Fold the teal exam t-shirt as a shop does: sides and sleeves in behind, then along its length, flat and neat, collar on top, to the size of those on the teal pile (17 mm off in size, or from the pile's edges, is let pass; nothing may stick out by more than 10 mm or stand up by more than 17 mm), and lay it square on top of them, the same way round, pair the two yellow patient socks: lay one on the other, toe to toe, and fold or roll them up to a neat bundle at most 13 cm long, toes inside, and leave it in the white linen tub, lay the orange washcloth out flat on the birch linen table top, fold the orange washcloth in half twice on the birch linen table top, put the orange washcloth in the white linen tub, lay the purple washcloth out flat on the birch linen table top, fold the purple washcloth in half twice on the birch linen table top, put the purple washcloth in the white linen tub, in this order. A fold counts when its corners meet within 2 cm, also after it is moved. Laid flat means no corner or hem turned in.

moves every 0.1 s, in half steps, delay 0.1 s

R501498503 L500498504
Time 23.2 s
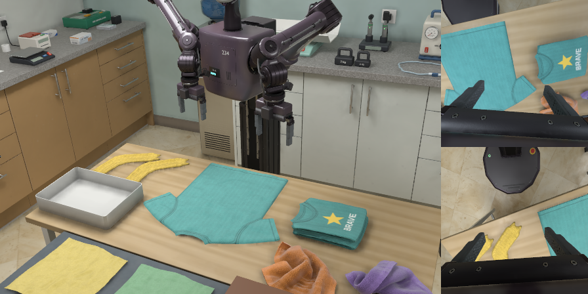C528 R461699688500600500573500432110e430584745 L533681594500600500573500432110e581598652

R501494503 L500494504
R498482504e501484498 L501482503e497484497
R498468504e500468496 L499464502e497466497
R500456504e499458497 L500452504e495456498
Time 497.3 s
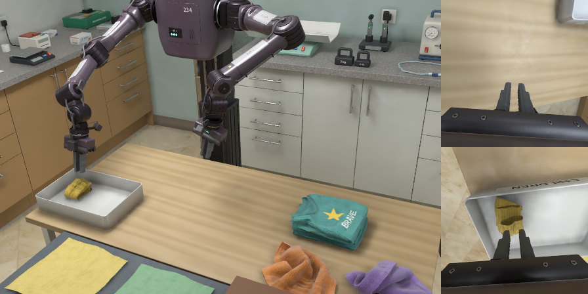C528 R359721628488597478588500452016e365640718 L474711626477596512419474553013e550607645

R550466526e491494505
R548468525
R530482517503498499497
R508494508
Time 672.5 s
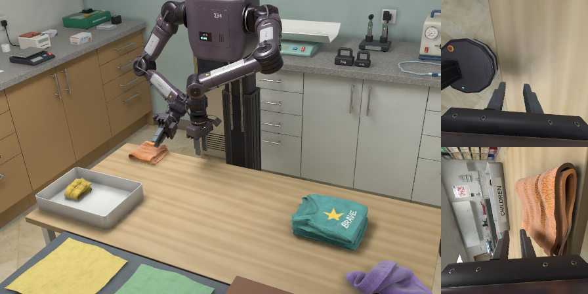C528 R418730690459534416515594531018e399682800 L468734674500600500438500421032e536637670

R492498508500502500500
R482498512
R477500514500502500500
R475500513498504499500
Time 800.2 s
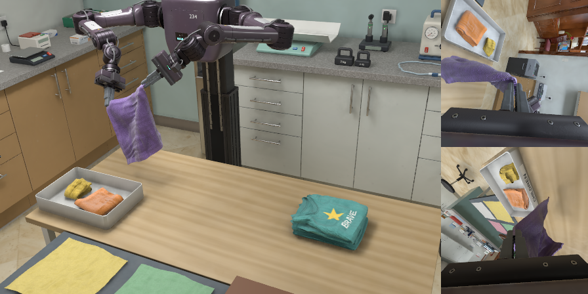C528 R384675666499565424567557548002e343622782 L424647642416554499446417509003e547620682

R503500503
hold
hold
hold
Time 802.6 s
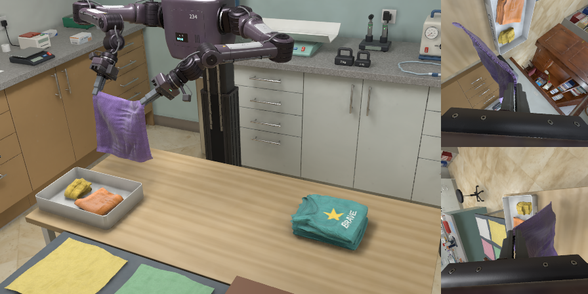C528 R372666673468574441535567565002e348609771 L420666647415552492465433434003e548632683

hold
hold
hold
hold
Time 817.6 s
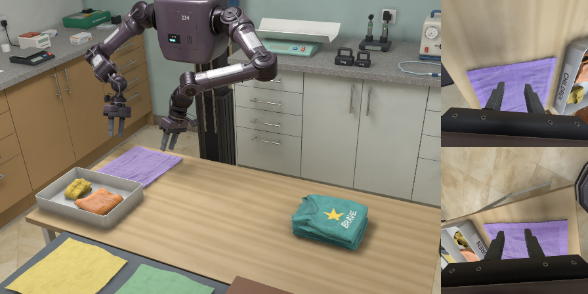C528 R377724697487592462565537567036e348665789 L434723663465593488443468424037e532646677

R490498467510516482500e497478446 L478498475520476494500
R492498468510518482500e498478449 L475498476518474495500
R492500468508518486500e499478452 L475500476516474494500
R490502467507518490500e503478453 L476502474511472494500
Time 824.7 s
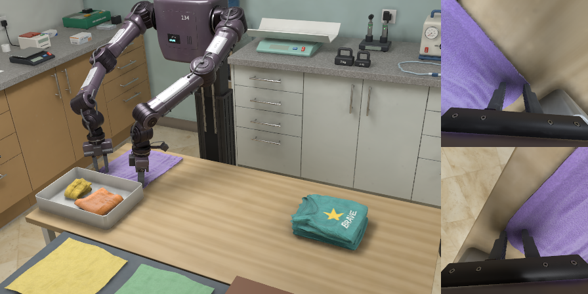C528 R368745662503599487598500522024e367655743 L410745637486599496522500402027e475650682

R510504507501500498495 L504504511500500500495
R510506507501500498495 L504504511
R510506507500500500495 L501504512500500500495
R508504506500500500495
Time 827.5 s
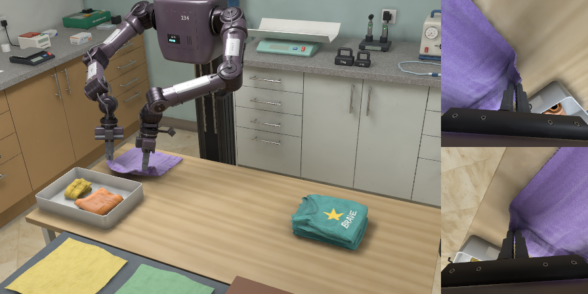C528 R375734669493596472597513520003e354659759 L414734646479596479524485404004e501654676

Le495528515
L501500503e496544524
Le495548531
Le493546532
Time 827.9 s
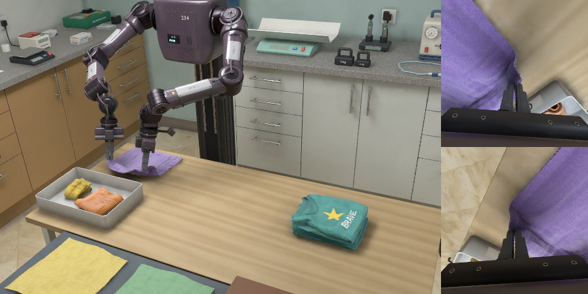C528 R375734669493596472597513520003e354659759 L414734646479596480524485404004e501659679

Le490544533
Le488544536
Le486540537
Le485538539
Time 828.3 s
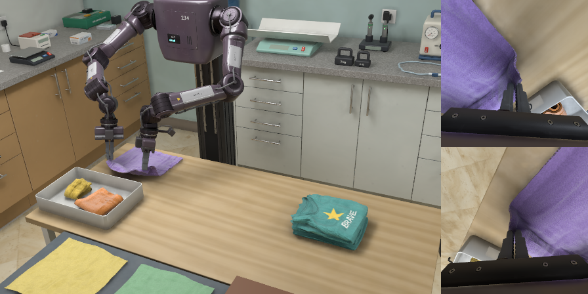C528 R375734669493596472597513520003e354659759 L414734646479596480524485404004e500670686

Le483536538
Le482534540
Le482530540
Le482526540
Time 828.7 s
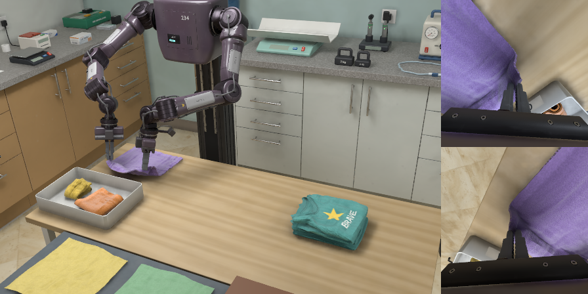C528 R375734669493596472597513520003e354659759 L414734646479596480524485404004e497678696

Le482524540
Le485520539
Le487518536
Le488516532
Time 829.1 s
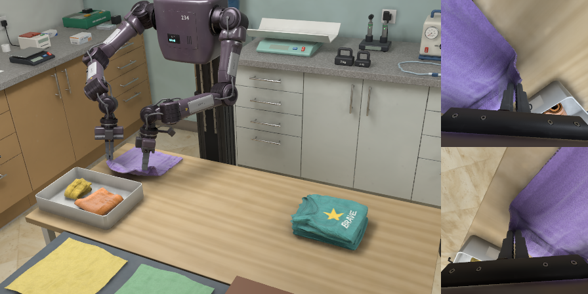C528 R375734669493596472597513520003e354658759 L414734646480596480524485404004e493684706

Le490514528
Le491510526
Le491508525
Le493506521
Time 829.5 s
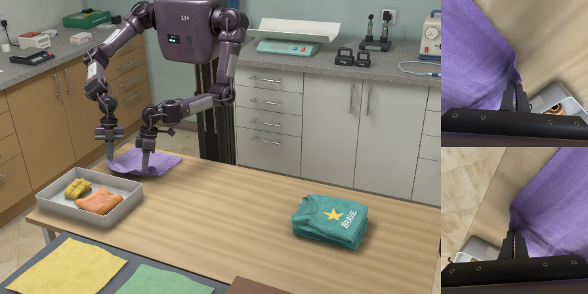C528 R375734669493596472597513520003e354659759 L414734646479596480524485404004e491688713

Le492506518
Le491504516
Le491502516
hold
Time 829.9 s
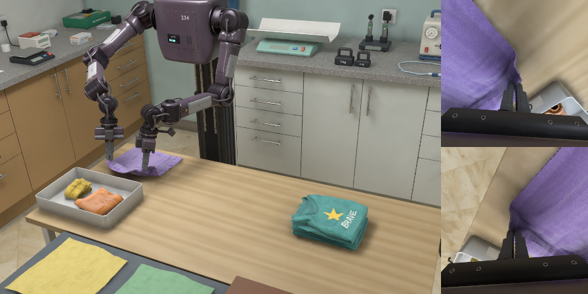C528 R375734669493596472597513520003e354659759 L414734646479596480524485404004e490690719

Le489502510
R503494503497500503500 L505494502497500501500
R506486507494500504500 L505486509492500503500
R508482512491500505500 L509480510488500503500
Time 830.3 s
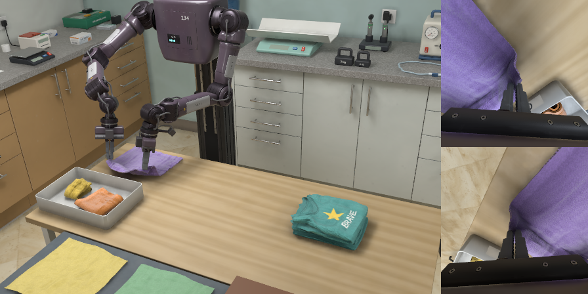C528 R375733669492595470597515520003e354659760 L414733647479595478524484404004e489691723

R511480516491500507500 L511480516489500504500
R514480519489502506500 L512480516489500504500
R514480519488502508500 L512482518487500505500
R513482521487500510500 L513484521484498506500
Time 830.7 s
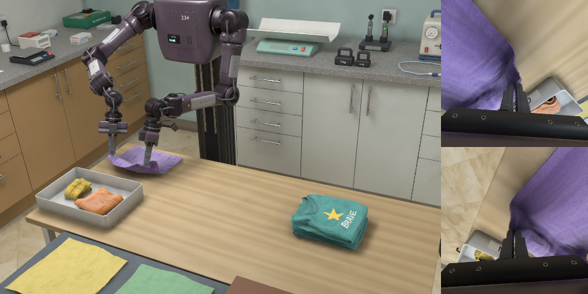C528 R378729673487592463596520518003e351659765 L416729650476592470525476406004e495693725

R516486522484500511500 L515484522482498507500
R519488526483502510500 L517486525482500507500
R520488528482502512500 L518490528482500507500
R520494528482500512500 L520494528479498508500
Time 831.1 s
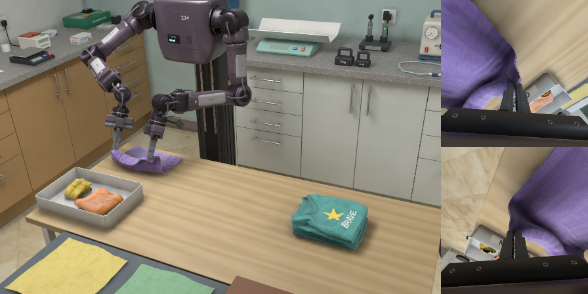C528 R381726678480586452594530514003e348660772 L419726655471586458527465410004e508694726

R520498528482500512500e483486525 L520498528478498510500
R520504528482500512500e481478518 L518504528479500508500e566476468
R520506528481502514500e482472505 L518508528479500508500e553472464
R520510528482502512500 L518512528481498509500e544472460
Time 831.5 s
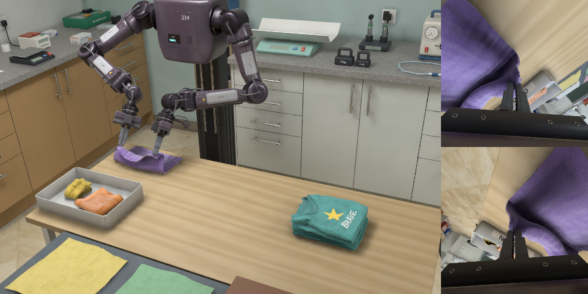C528 R385726684472576442591540509003e345657778 L423726661466576445530453417004e525690720

R519514526483502510500 L517516525482498507500
R517518525483502510500 L516518524482498507500
R516522524484500511500 L516520522484498506500
R512524523487500510500 L515522520484498506500
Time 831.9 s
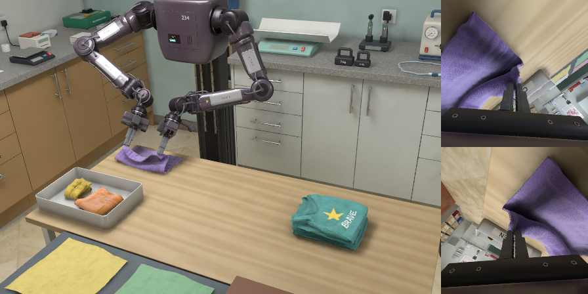C528 R389730689466566433588548502003e343649770 L427730667463566435534444424004e533685713

R512524523488502508500 L515522520484500506500
R512522523489502506500 L512518518487500505500
R510520517491502507500e540510452 L511518516489498504500
R514520513493500506500e534550487 L507518514492498503500
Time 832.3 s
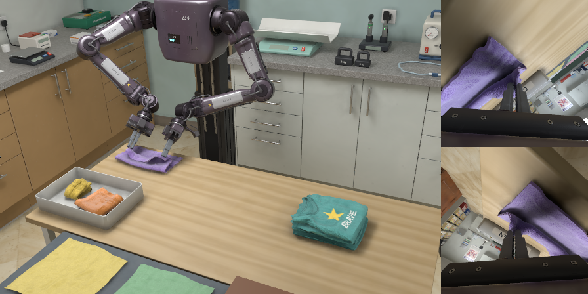C528 R392735693462557427585553497003e351642752 L430735670460557428537438430004e533685714

R515520511494500504500e529586519 L507516514492500503500
R504516515491502505500e529592532 L507516514490500502500
R499514517491502507500e532564516 L506514511492500503500
R501510512491500505500e529534498 L505512509494500504500
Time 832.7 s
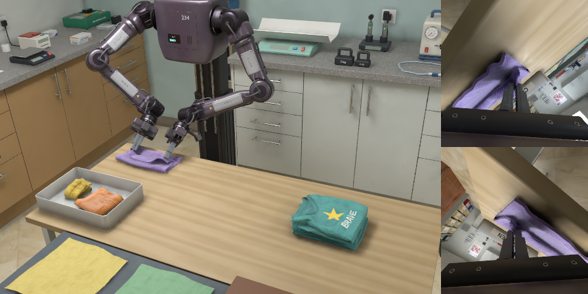C528 R393739696460553425583556495003e357657754 L431739673459552425539435435004e533686717

R503504503
hold
hold
hold
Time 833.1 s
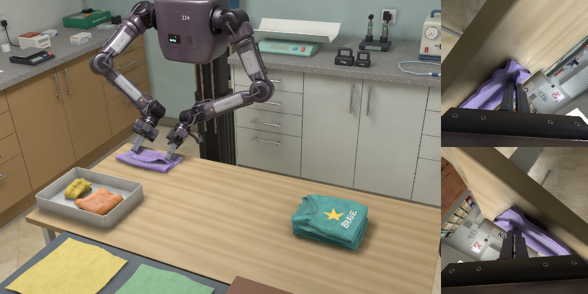C528 R394740696459550423582557493003e361661753 L432740673458550424539435436004e533687718

hold
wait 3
L500500500
L498502499
hold
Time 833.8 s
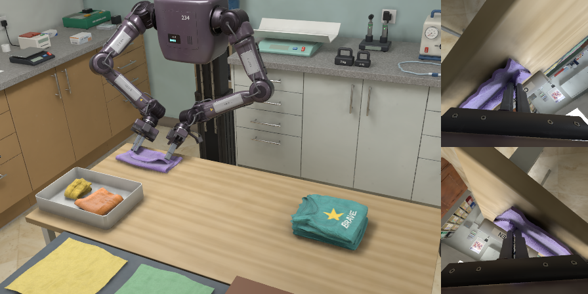C528 R394740696459550424582557493003e361661753 L431740673459550424539434436004e533687717

hold
R502498505 L500498500
R504498506e503510508
R505500509e503514512 L502498501
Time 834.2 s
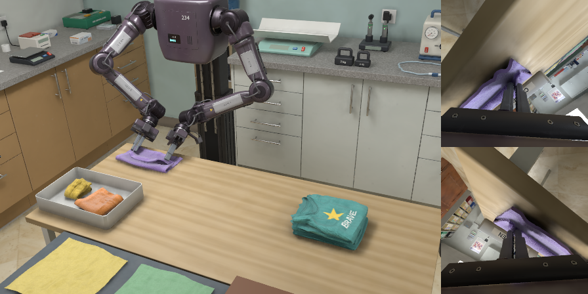C528 R394740697459550424582557493003e361661753 L431741673458550424539434436004e532687717

R504500511e503516514
R509500510e498528534 L503500503
R506498507e492536553
R500498504e494522539
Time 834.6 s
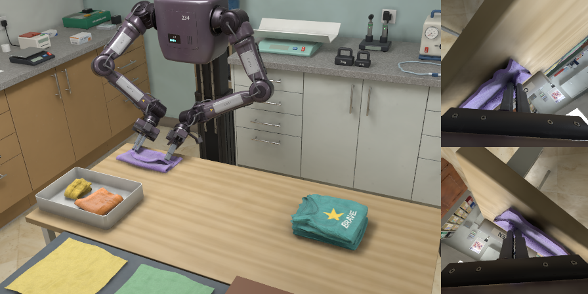C528 R395741698459550424582557493003e361665758 L431741673458550424539435435004e533687717

R498498504e498506514
hold
hold
R502498501
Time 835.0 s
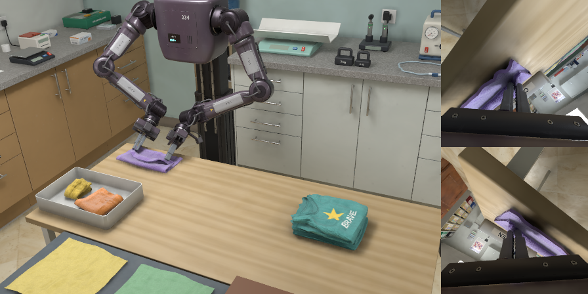C528 R395741699459550423582557493003e360668763 L431741673458550424539434436004e533686717

hold
hold
L501496503
hold
hold
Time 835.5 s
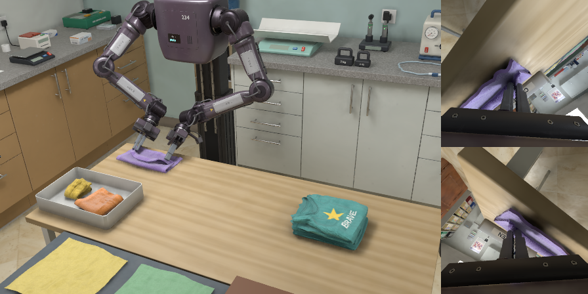C528 R395740698459550424582557493003e360668763 L431740673458550424539434436004e533686717

hold
R501498503499500502515 L502500501500498500514
hold
hold
L499498502
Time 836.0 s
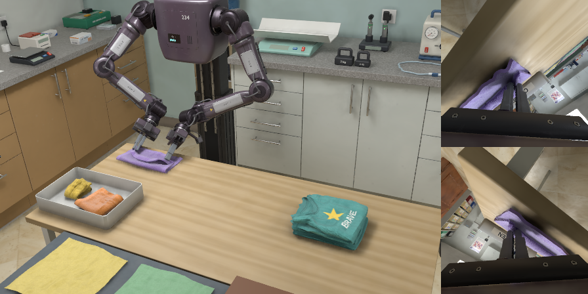C528 R395740699459550423582557493003e361668762 L432741673459550424540435436009e532687718

hold
hold
hold
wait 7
R512498507502500496500e496530553 L504496506
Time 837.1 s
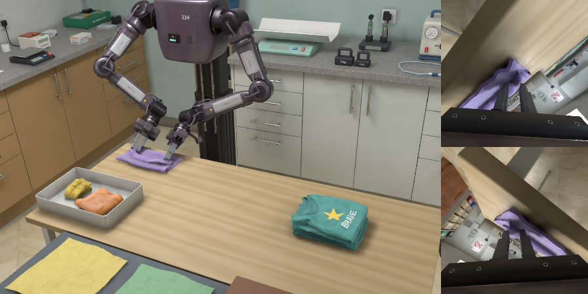C528 R395740699459549423582557493018e361668762 L431740673459550424540435436018e532687718

R508494512501500498500e498552600 L508492512
R498488519e502538580 L510490517
R503486519e504516541 L511490516
R508488517e506514535 L511488514
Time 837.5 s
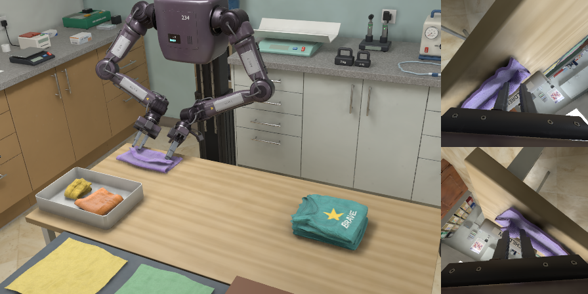C528 R396739701459550424582557493018e360676776 L433739676459550424540435436018e533687718

R507488518e507518544 L511486516501500498500
R508486521503500499500e506514542 L512486518503500497500
R508484521506500496500e502506531 L513486521505502498500
R510484522508502497500e501506529 L513484521506500496500
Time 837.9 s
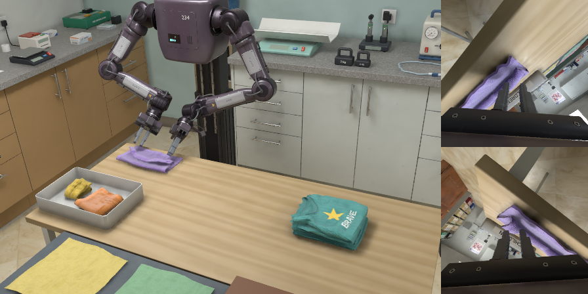C528 R398736705460552425583556494018e362679785 L435736679460552425539435434018e535686719

R510484522508500497500e504508530 L511484520508500497500
R508484521506500496500e503506532 L510484517508500497500
R507484518506500496500e506506531 L512486516506500496500
R508484517506500496500e510508528 L510486517506500496500
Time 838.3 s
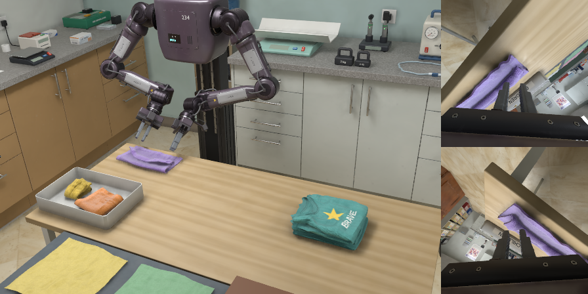C528 R399733709461557428584554497018e362680792 L438733683461557428537438431018e538685719

R506486516505500498500e510508526 L509486515505500498500
R505488513505500498500e509506524 L508486512503500497500
R506490511503500497500e509504519 L507490509503500497500
R504494506e506502511 L501494507
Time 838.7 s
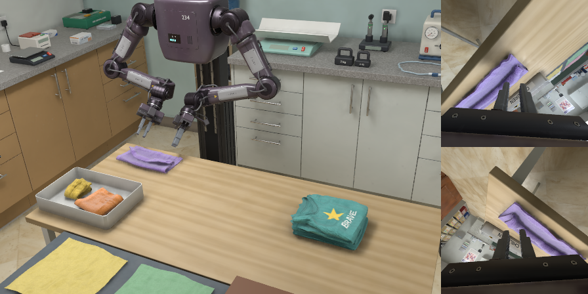C528 R401730712463561431586552500018e364682798 L440730686462561430535440428018e539684720

R501496503
hold
hold
L502498501
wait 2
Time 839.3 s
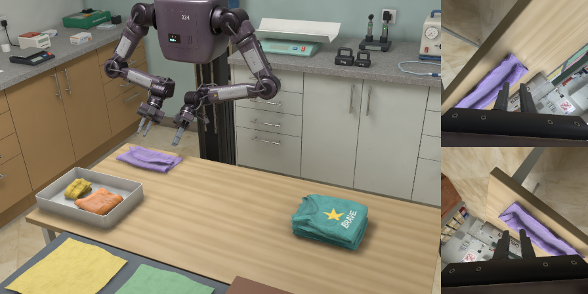C528 R401730713463562431586551500018e365682800 L440730686462561431535440428018e539684720

hold
hold
hold
R500500500
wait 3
R501498492504504495540 L520488500506496501522
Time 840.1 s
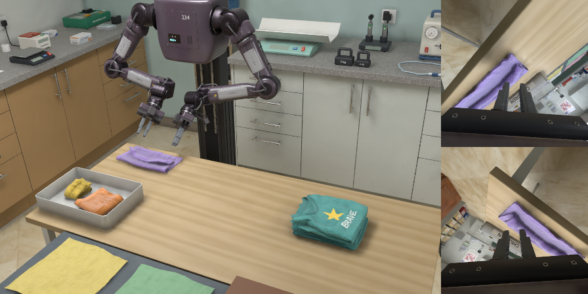C528 R401730712463562431586551500018e365682800 L440730686462561431535440428018e539684720

R501498483508508491540e512508492 L541478496513494499500
R502496475510510487540 L553472493520492500500
R503496473512512483540 L559470491522490501500
R503496473511510485540 L551474494522492501500
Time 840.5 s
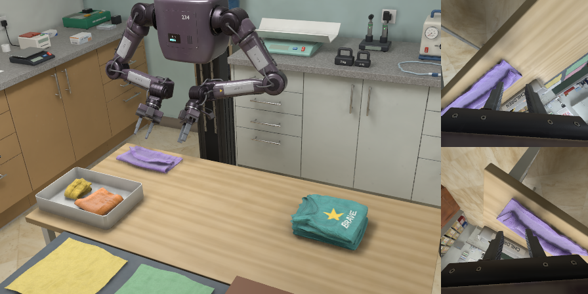C528 R401729708464569437590544497046e367683798 L449725685466569436539449424040e546679718

R501498477510510487540 L542480494519494502500
R502496481510508487540 L537482494519494502500e564438504
R501496483507508488528 L529484498517494501500e559450526
R502496486506506492500 L523486501514496502500e544464539
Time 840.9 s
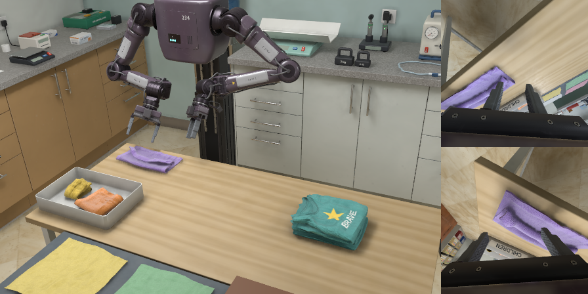C528 R401729702467577445593535494104e368684794 L458721682468578445544461419040e560666716

R501496487506506492500 L519488502514498504500e530488557
R500496489506506492500 L520488500514500502500e513516575
R501498487506506492500 L522490499513498501500e489542589
R501496487506506492500 L526490496513496501500e465562594
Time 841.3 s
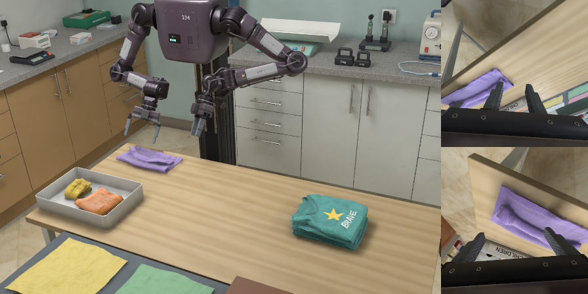C528 R401729699470581451595530491110e371686794 L463718682468582453545470416040e567663727

R501496487506506492500 L528492497513496499500e442574584
R500496485506506492500 L528492497513498499500e432568547
R500498485506506492500 L523492497515498500500e446550498
R500498485507506490500 L524492495517496501500e474522456
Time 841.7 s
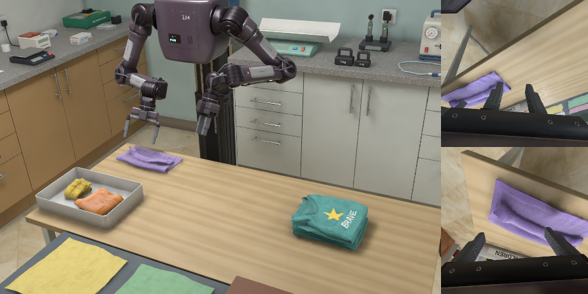C528 R401728695473586456596524487110e377689792 L469716681468586461548479415040e558676744

R501496478508508486500 L529490493521496503500e519476412
R502496475511510485500 L536488492523496501500e545442397
R504494476510510487500 L534490491524494500500e540440417
R502494481507508488500 L525490493519496502500e527452448
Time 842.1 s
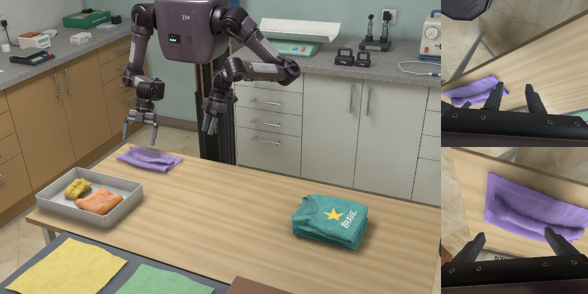C528 R402728690479591464597515482110e386692789 L475714679468591474551494414040e560673730

R499496493505506493500 L511494500511498500500e514476473
R499498502 L502496505e504492486
L498496504500500500500
hold
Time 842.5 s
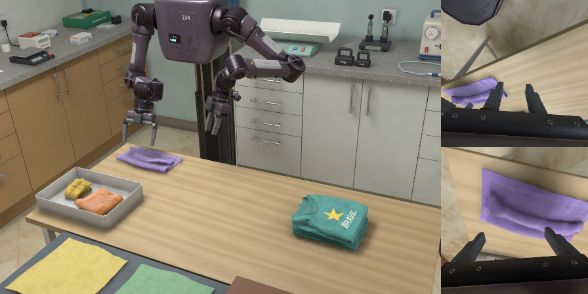C528 R402727688482593468597512479110e389692785 L478713678468593480553500415040e563666723

L499500502
L499500502
Re502502510
hold
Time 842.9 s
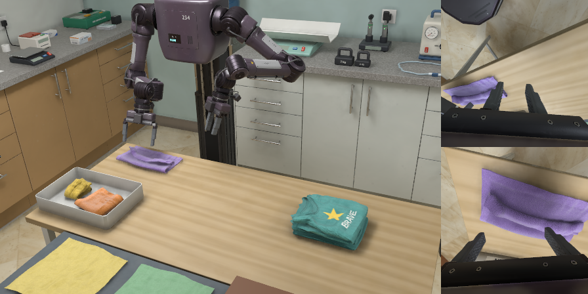C528 R402727688482593468597512479110e389692785 L478713678468593480553500415040e563666723

Re502502516
hold
Re503504514
R502498496501502498500
